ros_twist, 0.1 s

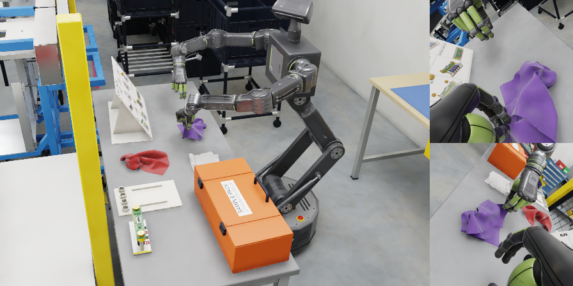R 551 -108 112, 1 4 -100, 17 98 4, 37, tips 15 21 124, 24 73 125, 7 72 125, -10 40 66, -22 39 59. L 572 134 62, 0 0 -100, -22 98 -1, 0, tips 16 -44 123, 23 -56 125, 6 -55 124, -10 -43 56, -22 -42 51. Base. Camera 965 2027 1257, -22 -80 -55, -97 25 3

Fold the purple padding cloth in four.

right_twist: {linear: {x: 0.000, y: 0.000, z: 0.000}, angular: {x: 0.00, y: 0.00, z: 0.00}}
right_gripper: {position: 0.037}
right_thumb: {thumb_x: 0.000, thumb_y: 0.000, thumb_z: 0.000}
right_index: {index_x: 0.000, index_y: 0.000, index_z: 0.000}
right_middle: {middle_x: 0.000, middle_y: 0.000, middle_z: 0.000}
right_ring: {ring_x: 0.000, ring_y: 0.000, ring_z: 0.000}
right_little: {little_x: 0.000, little_y: 0.000, little_z: 0.000}
left_twist: {linear: {x: 0.018, y: 0.014, z: 0.077}, angular: {x: 0.00, y: 0.00, z: 0.00}}
left_gripper: {position: 0.000}
left_thumb: {thumb_x: 0.000, thumb_y: 0.000, thumb_z: 0.000}
left_index: {index_x: 0.000, index_y: 0.000, index_z: 0.000}
left_middle: {middle_x: 0.000, middle_y: 0.000, middle_z: 0.000}
left_ring: {ring_x: 0.000, ring_y: 0.000, ring_z: 0.000}
left_little: {little_x: 0.000, little_y: 0.000, little_z: 0.000}
cmd_vel: {linear: {x: 0.000, y: 0.000}, angular: {z: 0.00}}
